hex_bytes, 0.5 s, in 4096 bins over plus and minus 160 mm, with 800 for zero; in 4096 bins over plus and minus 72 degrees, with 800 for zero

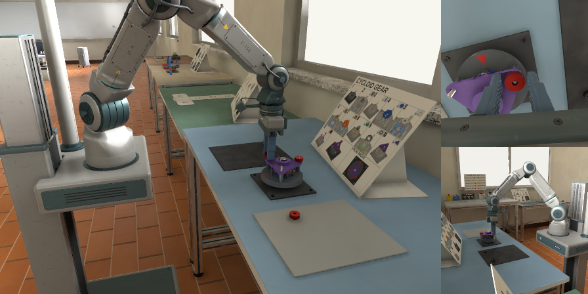R 141 355 871, 0 100 1, -11 -1 99, 32. Base. Camera 441, 0 36 93, 100 1 0

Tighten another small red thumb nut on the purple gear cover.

80B804801800800800FFF800800800
